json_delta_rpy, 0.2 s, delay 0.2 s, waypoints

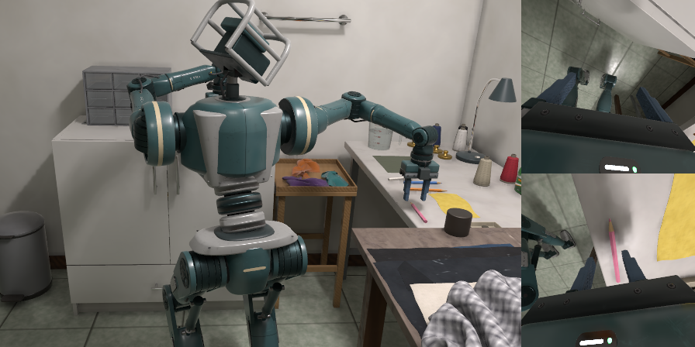R -73 -603 812, 1 0 -100, -24 -97 0, 48. L 410 -72 959, 0 0 -100, 0 -100 0, 110. Base. Camera -1259 385 1416, 88 -33 -35, -34 -94 4

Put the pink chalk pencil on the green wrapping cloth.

{"right": {"position": {"x": -21.5, "y": -2.3, "z": -13.4}, "rotation": {"roll": -0.4, "pitch": 0.1, "yaw": -4.2}, "grip": 0.37}}
